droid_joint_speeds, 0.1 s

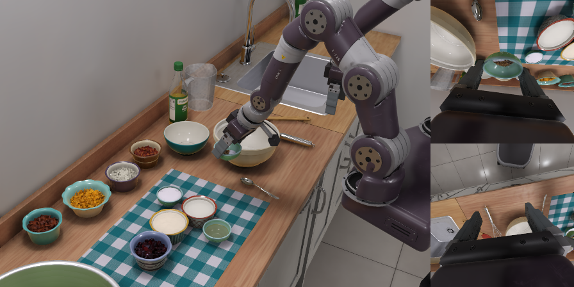R joints -17 5 15 119 0 41 0, 352 -98 247, 0 -1 -100, -31 95 -1, 94. L joints 5 20 18 121 6 -9 -5, 476 230 172, 48 6 -87, -12 99 0, 77. Torso joints 833. Camera -346 1138 981, 58 -60 -55, -70 -71 5

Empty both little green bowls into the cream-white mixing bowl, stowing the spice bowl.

[-0.01, -0.01, 0.00, 0.01, 0.00, 0.00, 0.02, 0.00, -0.20, 0.06, 0.05, -0.31, -0.63, 0.26, 0.71, 0.26, 0.000]
